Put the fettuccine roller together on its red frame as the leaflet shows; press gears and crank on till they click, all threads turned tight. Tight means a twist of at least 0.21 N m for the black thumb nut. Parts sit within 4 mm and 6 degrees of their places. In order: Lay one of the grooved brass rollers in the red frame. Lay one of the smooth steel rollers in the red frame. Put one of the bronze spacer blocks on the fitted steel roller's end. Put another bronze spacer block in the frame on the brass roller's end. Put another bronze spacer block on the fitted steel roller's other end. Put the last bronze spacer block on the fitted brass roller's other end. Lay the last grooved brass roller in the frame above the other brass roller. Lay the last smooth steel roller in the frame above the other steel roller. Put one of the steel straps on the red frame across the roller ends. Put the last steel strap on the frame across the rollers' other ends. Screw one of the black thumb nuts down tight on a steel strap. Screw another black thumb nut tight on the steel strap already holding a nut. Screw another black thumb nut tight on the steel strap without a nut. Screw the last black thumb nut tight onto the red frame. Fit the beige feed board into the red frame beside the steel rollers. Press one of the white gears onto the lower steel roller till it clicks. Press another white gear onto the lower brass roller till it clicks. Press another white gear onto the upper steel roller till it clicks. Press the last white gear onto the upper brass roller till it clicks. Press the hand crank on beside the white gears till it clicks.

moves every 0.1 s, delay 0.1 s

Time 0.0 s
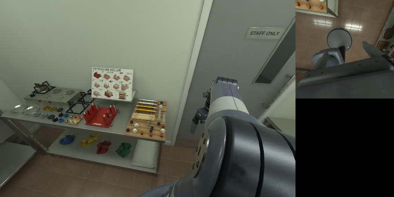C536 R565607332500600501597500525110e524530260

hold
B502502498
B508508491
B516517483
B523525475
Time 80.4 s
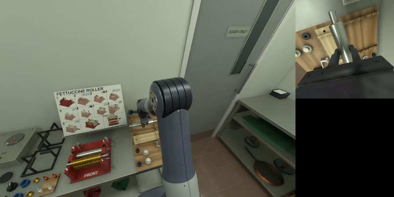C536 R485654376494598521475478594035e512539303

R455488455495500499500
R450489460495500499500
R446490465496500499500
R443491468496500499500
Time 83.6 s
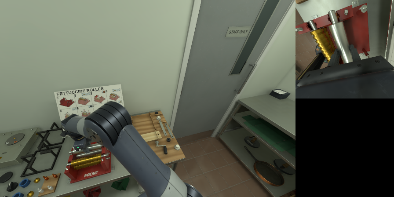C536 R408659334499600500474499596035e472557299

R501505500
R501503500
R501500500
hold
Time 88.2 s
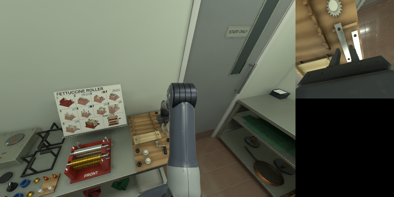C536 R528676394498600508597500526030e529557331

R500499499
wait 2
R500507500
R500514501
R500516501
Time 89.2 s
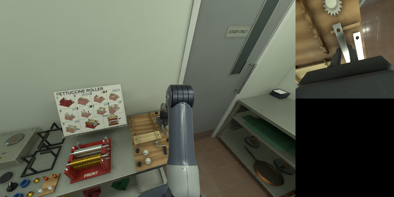C536 R528683395498600508597500526020e529561335

hold
hold
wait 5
R500491499
R498483498
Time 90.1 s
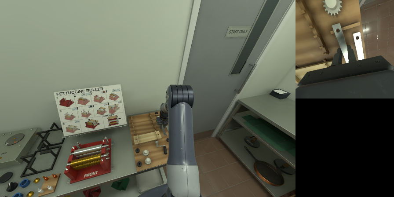C536 R528682395498600508597500526019e529560334

R492477493
R483475486
R471474478
R461475471499500500500
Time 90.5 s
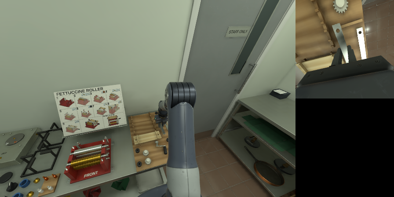C536 R521672390498600508597500526019e525552326

R455477467
R452480465
R450482465499500500500
R449483465
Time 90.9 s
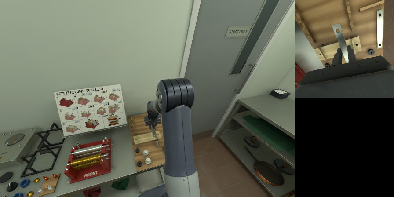C536 R500663375498600507597500526019e516544314

R448484466
R448485467498500501500
R446486467
R446487469
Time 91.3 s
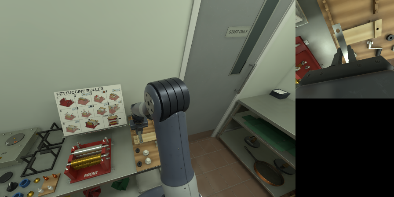C536 R477657360498600505597501526019e508540304

R445487469499500500500
R445487470
R445488472
R444489472499500500500
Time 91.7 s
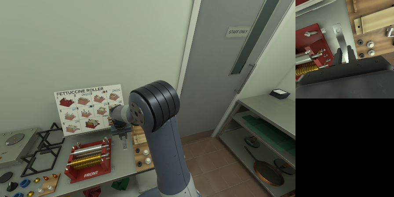C536 R453652347498600504597500526019e500540297

R443490473498500500500
R442490474
R443492476
R441492476499499501500
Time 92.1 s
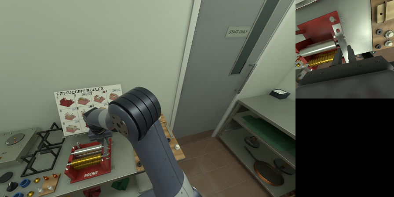C536 R428648336499600502597500526019e488544294

R441493477
R442494479499500500500
R445497480
R450499482499500501500
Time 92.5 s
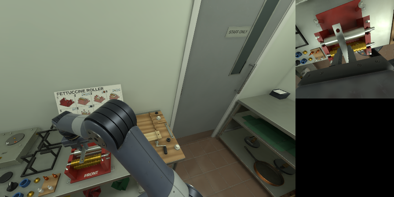C536 R403646326500600501596500526019e474553293

R459502486
R470505490
R484509494
R494510497
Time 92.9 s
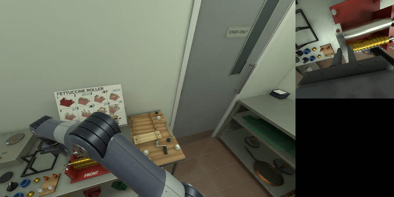C536 R389649321499600500596501527019e464561292

R499507499
hold
hold
hold
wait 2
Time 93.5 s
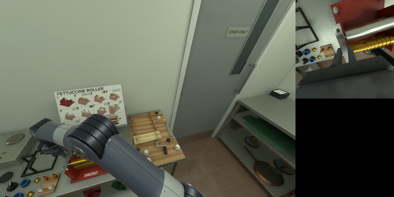C536 R388651321499600500596501527019e464562292

R502499500
hold
R502498500
R502498500
hold
R501499500
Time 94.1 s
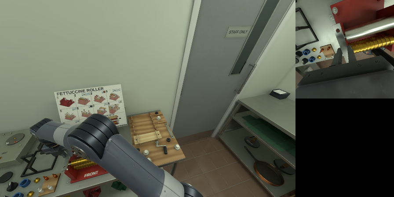C536 R389651321499600500596501527019e464562292

R501501500
R501503500
R501504500500501499500
R501504500
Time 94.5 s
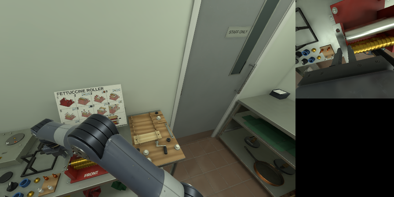C536 R388652321499600500597501526019e463563293

R501504499500500500500
R501504499
R501504499
R501504500
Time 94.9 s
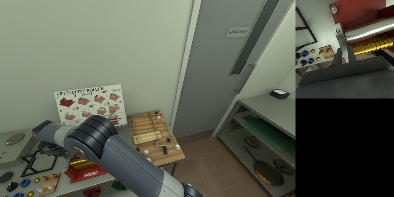C536 R388655321499600500597501526019e462564293

R501503500
R501503500
hold
hold
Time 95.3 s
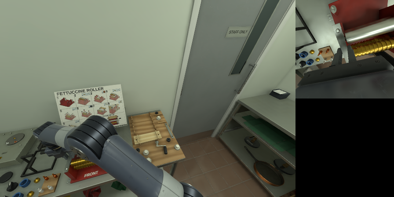C536 R388657321499600500597501526019e462565293

hold
R502499499500500500511
hold
R501499500
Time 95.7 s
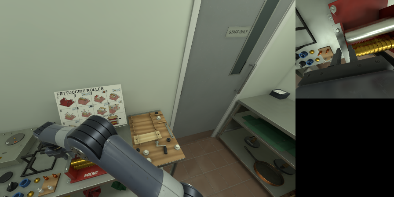C536 R389657321499600500597501526030e462565293

R501498500
R502492500
R505486501
R513486505
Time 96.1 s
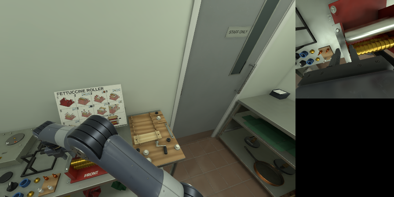C536 R389654322499600500597501526030e463563293

R524489510
R538492516
R549494521
R555497523
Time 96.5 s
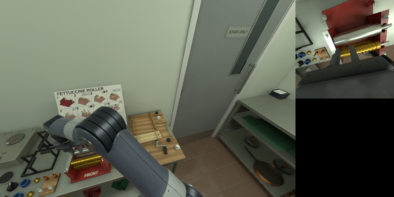C536 R404650328499600500597501526030e473554295

R560499525
R561501525
R561502526
R560503526
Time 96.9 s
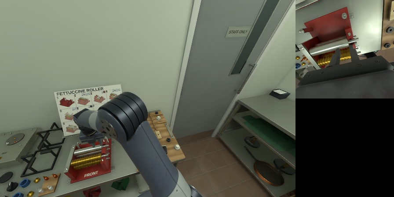C536 R429651340499600500597501526030e487546297

R560504525
R559505525
R560505525
R560506525
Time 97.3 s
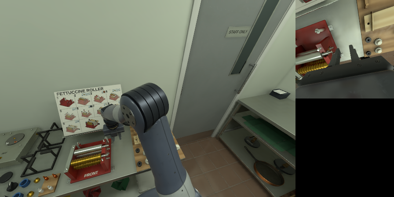C536 R455653351499600500597501526030e499542301

R560507526
R559507526
R559508526
R561509526
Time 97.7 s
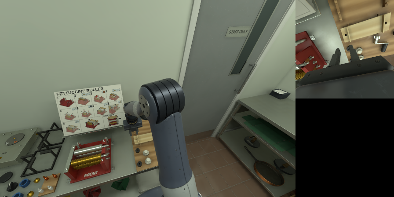C536 R481657363499600500597501526030e509541306

R560510525
R559510525
R560511526
R559513526
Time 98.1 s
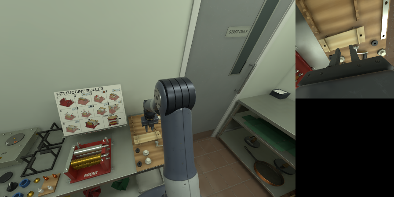C536 R507661374499600500597501526030e519544314

R558514526
R556516525
R554519524
R545520520
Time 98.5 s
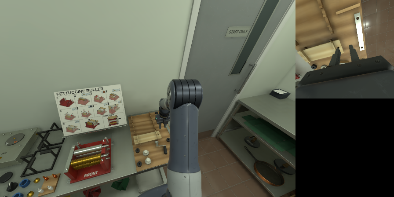C536 R531669385499600501597500526030e530550324

R535521515
R520519509
R508516503500500500500
R502509501
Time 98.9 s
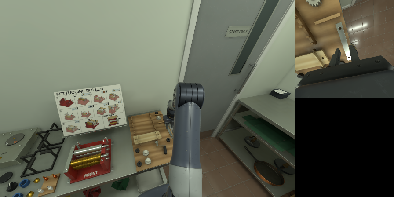C536 R541677389499600500597500526030e535557331

hold
R500499499
hold
hold
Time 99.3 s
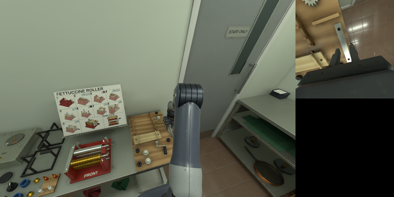C536 R541678389500600501597500526030e536558331

hold
hold
R499499499
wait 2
R500500499
hold
R500503499
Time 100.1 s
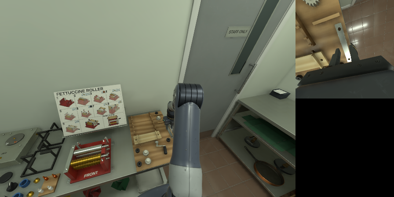C536 R541678389500600501597500526030e535557331

R500510499
R500515499
R501515499
R501511500500500500480
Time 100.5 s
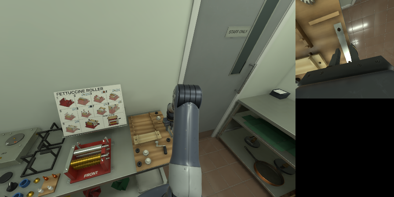C536 R541683389500600500597500526030e536560334

hold
hold
R500499499
hold
